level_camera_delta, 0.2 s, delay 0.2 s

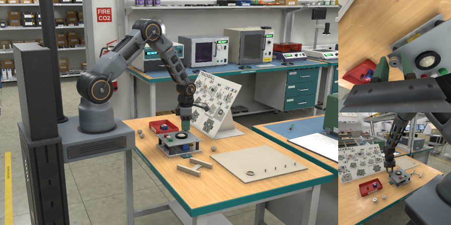R 79 579 1622, 0 100 1, -1 1 -100, 32. Base. Camera 666, 0 30 95, 100 0 0

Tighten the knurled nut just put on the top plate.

R500500499500478500484 B500500500
